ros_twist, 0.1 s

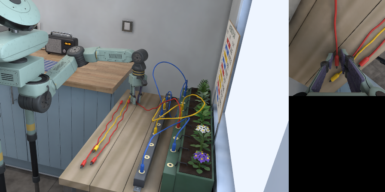R 650 280 18, 0 0 -100, -80 -60 0, 22. Base. Camera 850 -1045 628, -11 91 -40, 98 16 10

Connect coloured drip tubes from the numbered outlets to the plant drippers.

twist: {linear: {x: 0.004, y: 0.000, z: 0.000}, angular: {x: -0.01, y: -0.03, z: 0.00}}
gripper: {position: 0.000}
cmd_vel: {linear: {x: 0.000, y: 0.000}, angular: {z: 0.00}}
